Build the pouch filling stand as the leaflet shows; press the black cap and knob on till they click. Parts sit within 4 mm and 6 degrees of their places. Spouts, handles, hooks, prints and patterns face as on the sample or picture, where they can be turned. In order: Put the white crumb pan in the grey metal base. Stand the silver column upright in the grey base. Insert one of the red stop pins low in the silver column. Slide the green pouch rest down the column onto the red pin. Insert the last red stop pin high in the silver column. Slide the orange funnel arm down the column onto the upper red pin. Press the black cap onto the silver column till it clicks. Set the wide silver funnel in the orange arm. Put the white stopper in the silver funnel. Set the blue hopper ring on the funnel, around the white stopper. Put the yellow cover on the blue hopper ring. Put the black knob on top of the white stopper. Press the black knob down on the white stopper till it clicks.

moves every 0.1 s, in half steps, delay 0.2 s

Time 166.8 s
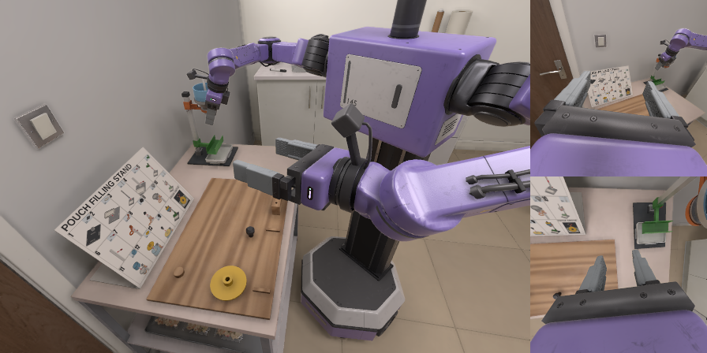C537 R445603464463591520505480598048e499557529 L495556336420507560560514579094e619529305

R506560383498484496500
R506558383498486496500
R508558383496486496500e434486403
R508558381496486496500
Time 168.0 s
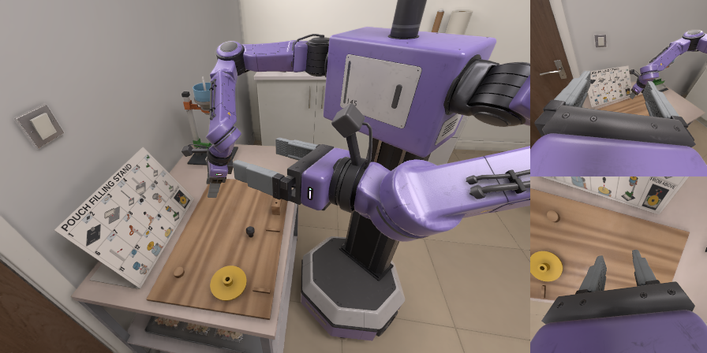C537 R450635401465593507477485596048e469554476 L495556336420507560560514579094e619529305

R518556382490486501500
R520558382488486501500
R524558384488486501500e527556413
R526556383486486503500
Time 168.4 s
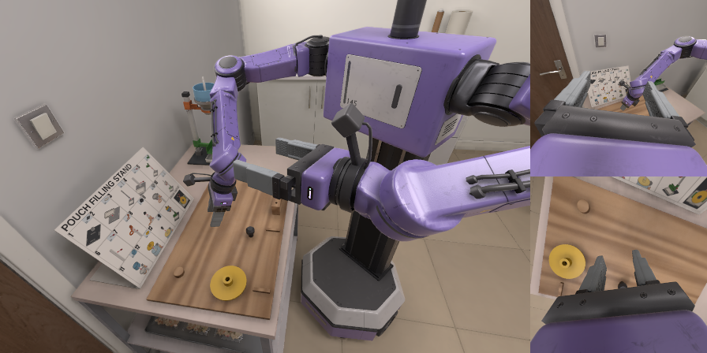C537 R453644382464593500470488595048e470560462 L495556336420507560560514579094e619529305

R529554387486486503500
R527550395486488503500
R525542412488490503500
R522534430488492503500
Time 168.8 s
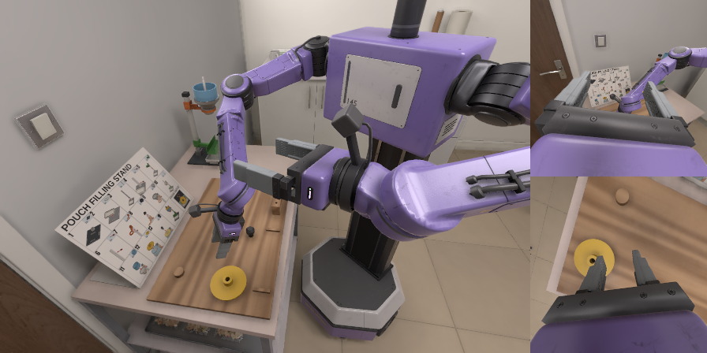C537 R458656359464593489461495592048e478572442 L495556336420507560560514579094e619529305

R516524452
R507514469494496501500
R503506486
hold
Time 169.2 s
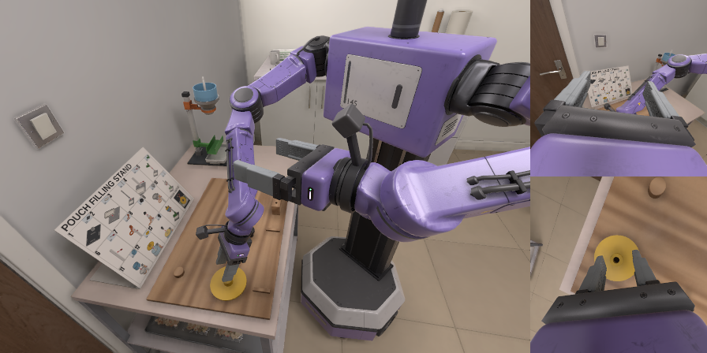C537 R462661349463592484458499591048e483577435 L495556336420507560560514578094e619529305

R500500498
hold
hold
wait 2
R500520500
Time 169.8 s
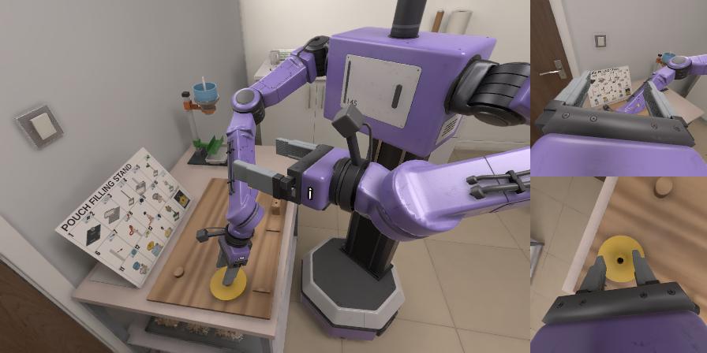C537 R462662348464591483457500590048e484577434 L495556336420507560560514578094e619529305

R500540500
R502552500
R500546500498500502500
R500528500
hold
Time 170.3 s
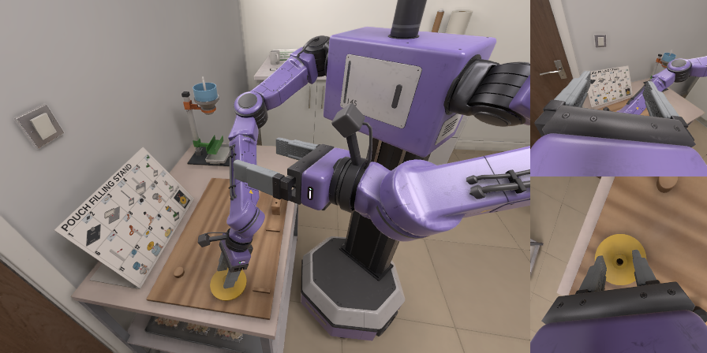C537 R462668348464592483457500590048e487581432 L495556336420507560560514578094e619529305

R500502500
R502500500500500500460
R502500500500500500460
R500500500500500500460
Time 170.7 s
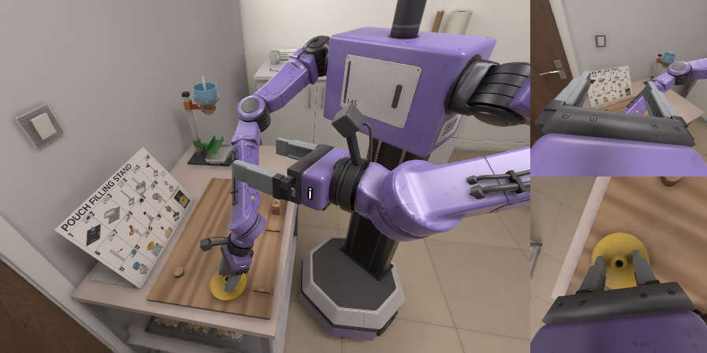C537 R462671348463591482457500590048e487582432 L495556336420507560560514578094e619529305

hold
hold
hold
R501474506
R497448514
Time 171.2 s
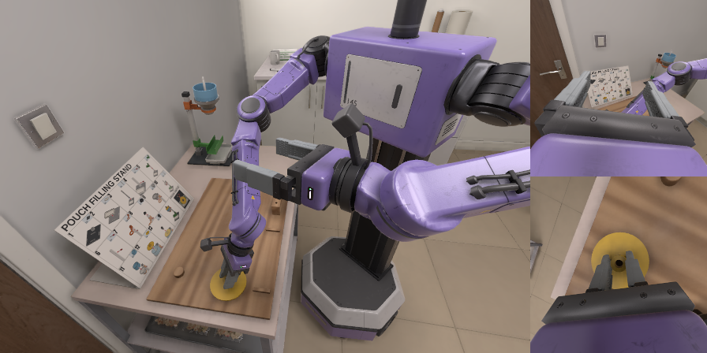C537 R462671348463591482457500590027e488582432 L495556336420507560560514578094e619529305

R488424543502504498500
R478420572506508497500
R472420595506510497500
R471424605506512497500
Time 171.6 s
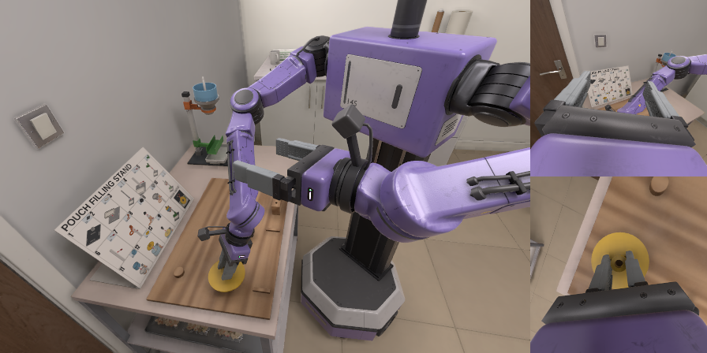C537 R461662352463591483458500591027e483577436 L495556336420507560560514578094e619529305

R471428609506512497500
R471430611508512497500
R471432611508512499500e476458598
R471434613506512499500e484460600
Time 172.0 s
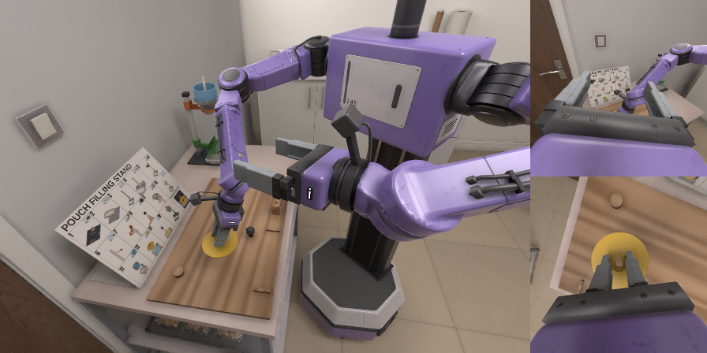C537 R456648371463592488464498593027e473567453 L494556336420507560560514578094e619529305

R469434613506514499500
R469434613506514499500
R471436613506514499500
R474436615504512500500
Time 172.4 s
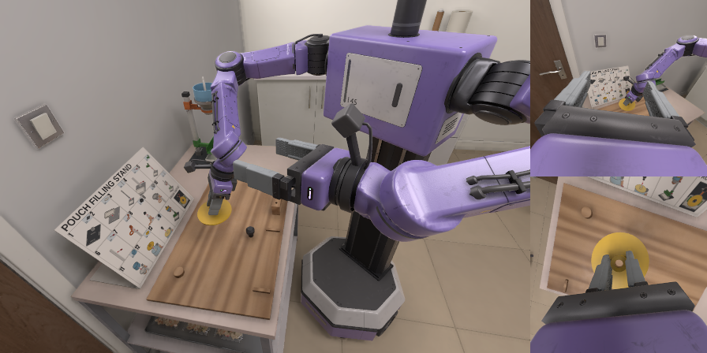C537 R450635393463593495473495596027e469557476 L495556336420507560560514578094e619528305

R474436615504512502500
R474434615504514502500
R474434615504514502500
R474436615504514500500
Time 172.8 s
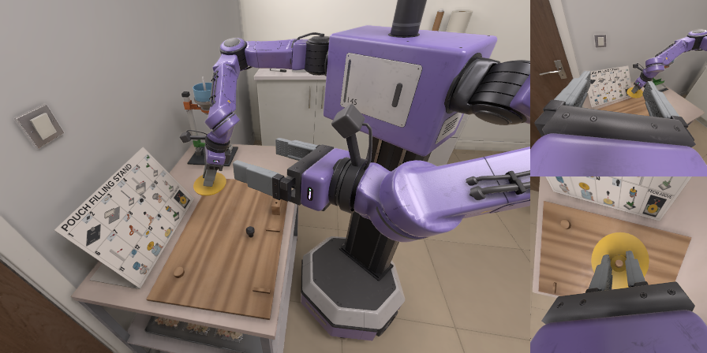C537 R446625411462592498479493597027e472552490 L495556336420507560560514578094e619528305

R476436614502514502500
R475436612502514502500
R478436614502514502500
R478436614502514502500
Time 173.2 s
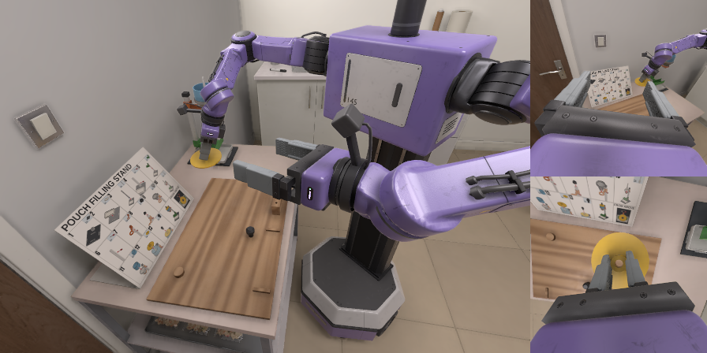C537 R441611434461592503488492599027e483550513 L495556336420507560560514578094e619528305

R478436614502514504500
R478434614500514504500
R480436616500514504500
R482436616500514504500
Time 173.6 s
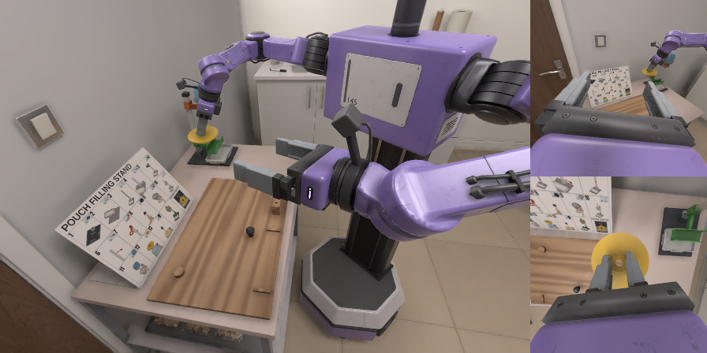C537 R438601452460591506496491600027e492552524 L495556336420507560560514578094e619528305

R484436616500512504500
R484434616498512504500
R484436616496514504500
R486436616496514504500
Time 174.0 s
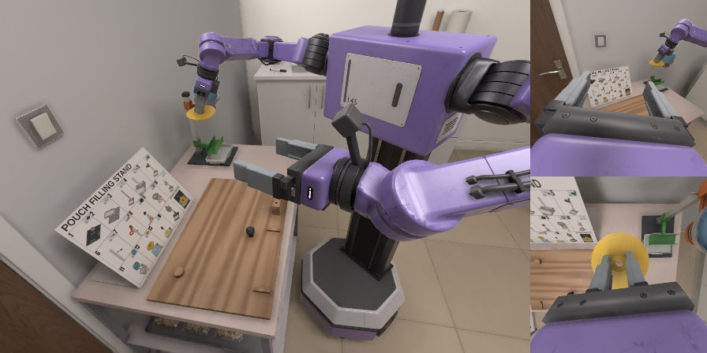C537 R435590472458591509503492600027e504558533 L495556336420507560560514578094e619528305

R488438615496514504500
R489440611497512506500
R492448599496512504500
R495458581496510504500
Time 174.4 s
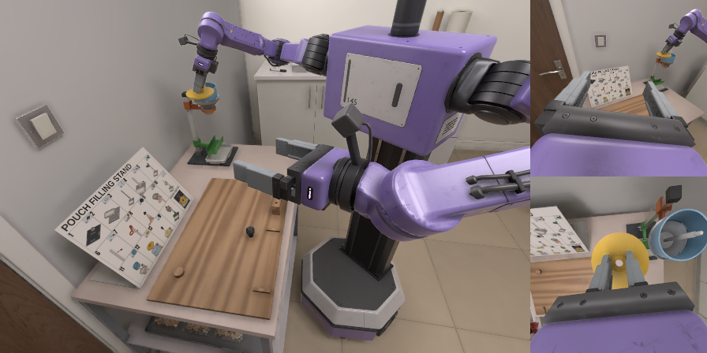C537 R432577495456589509513496599027e516563538 L495556336420507560560514578094e619528305

R495470559
R497480538498504502500
R498490520
R501496508
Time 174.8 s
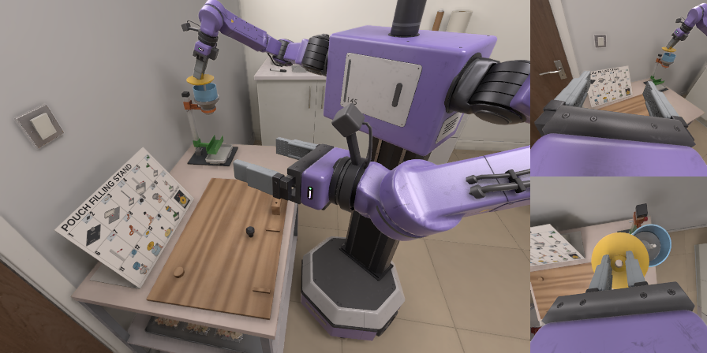C537 R432571506455589510517498599027e519564539 L495556336420507560560514578094e619528305

R500498502
hold
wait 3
R498500522
R496500545
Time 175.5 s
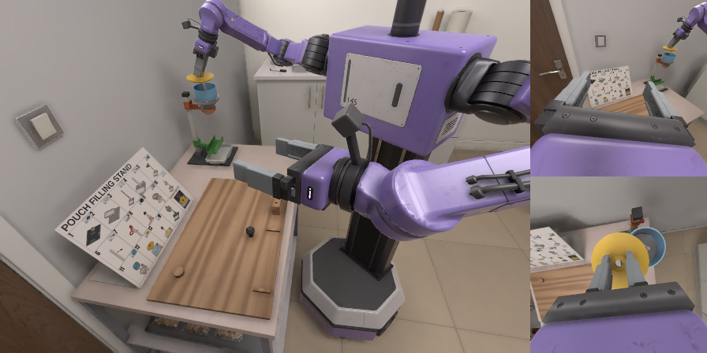C537 R432571508455589510518498598027e519564539 L495556336420507560560514578094e619528305

R494500567
R494500571
R495502563e517494507
R496502545502500500500e510492505
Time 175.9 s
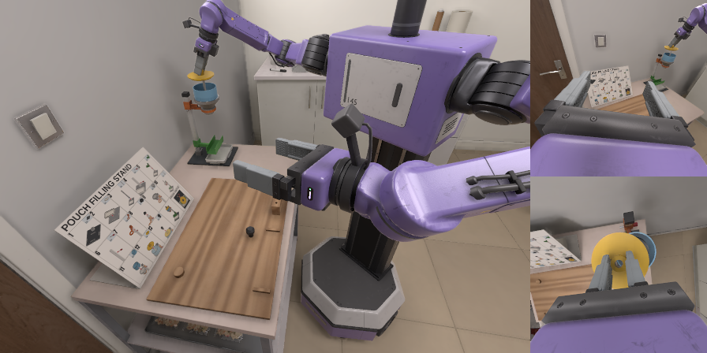C537 R431571516455589509517498598027e521565540 L495556336420507560560514578094e619528305

R498506524e508498503
R499510510
R500518502
R500520500
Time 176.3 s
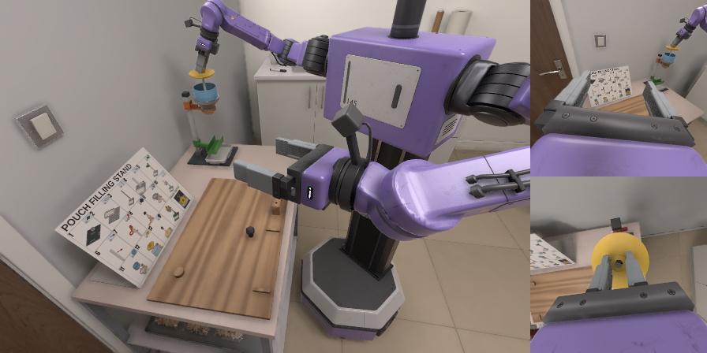C537 R430572524455589510517498598027e524564541 L495556336420507560560514578094e619529305

R498522500
R500522500
R500522500
R500520500
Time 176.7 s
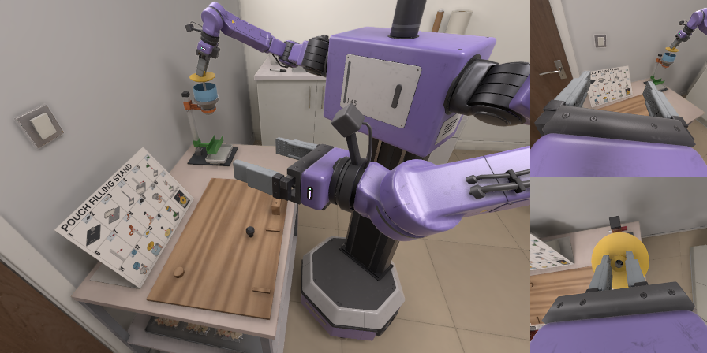C537 R430576524455589510517498598027e525566541 L495556336420507560560514578094e619529305

hold
R500506500
hold
hold
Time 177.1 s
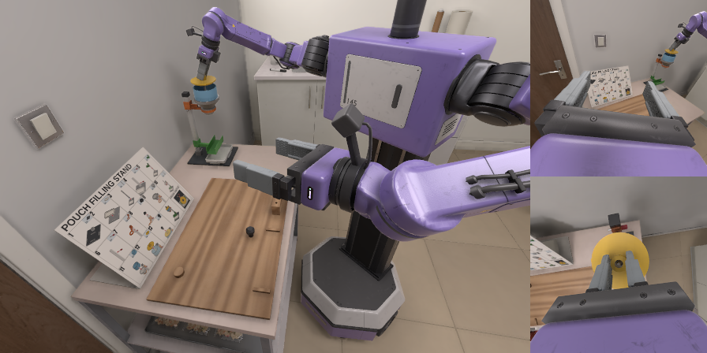C537 R430579524455589510518498598027e526567541 L495556336420507560560514578094e619529305

hold
R500510500
R500522500
R500526500
R500524500
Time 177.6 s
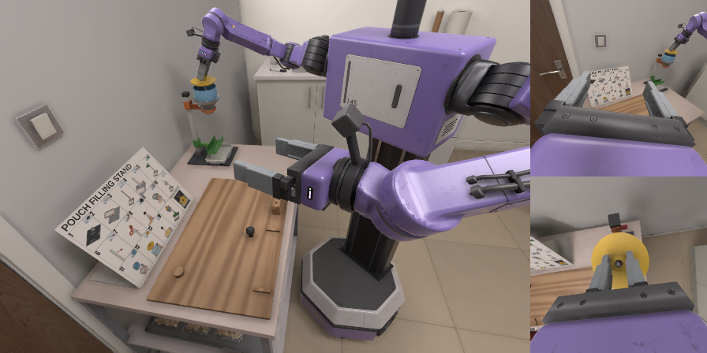C537 R429580524455589510517498598027e527568541 L495556336420507560560514578094e619529305

R500518500
R500518500
hold
R500506500500500500513
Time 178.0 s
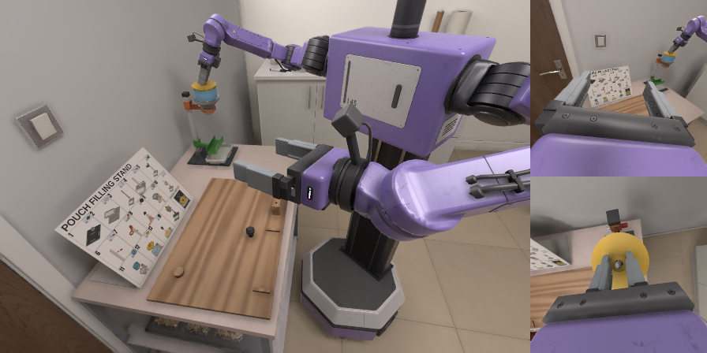C537 R429584524455589510518498598027e528570541 L495556336420507560560514578094e619529305

hold
hold
hold
hold
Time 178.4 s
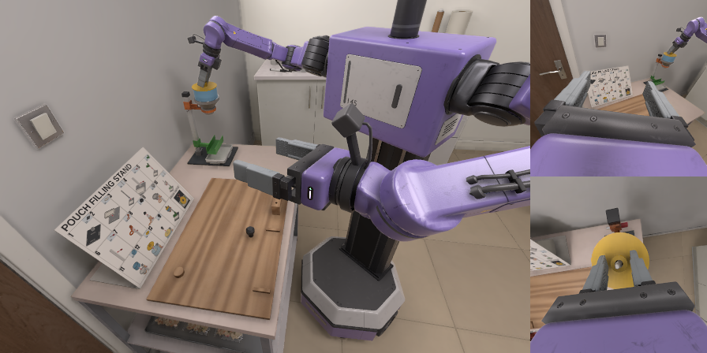C537 R429585524455589510517498598040e528570540 L495556336420507560560514578094e619529305

hold
R506476499
R512452495
R520430474502498498500
R526430450506496496500
R527454419510492495500
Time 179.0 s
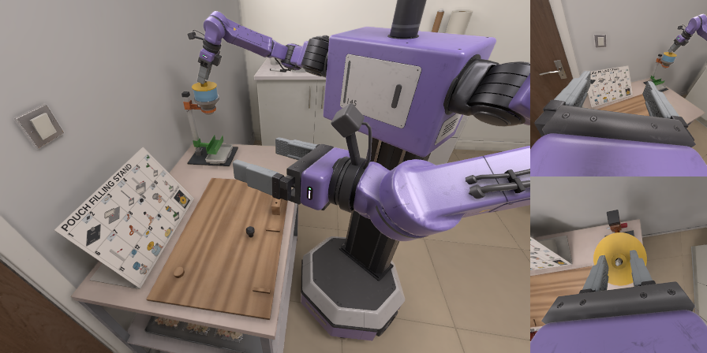C537 R431578523455589510517498598040e527568541 L494556336420507560560514578094e619529305

R527488395512488495510
R528522383511488493500
R528542383509488493500
R527552387509486493500
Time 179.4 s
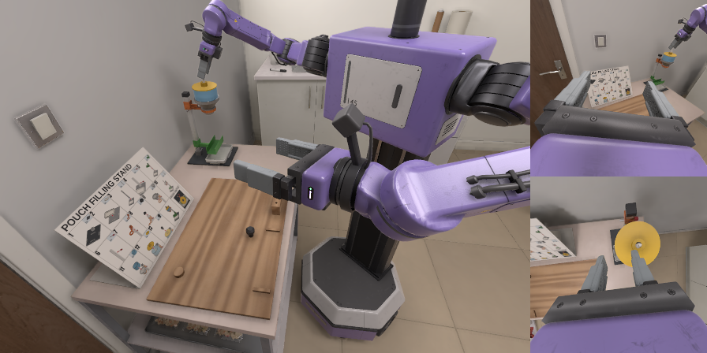C537 R436574506457589513511491599050e522563540 L495556336420507560560514578094e619529305

R527558389507486493500
R527564391505486494500
R529568393506486496500
R529570395504486496500
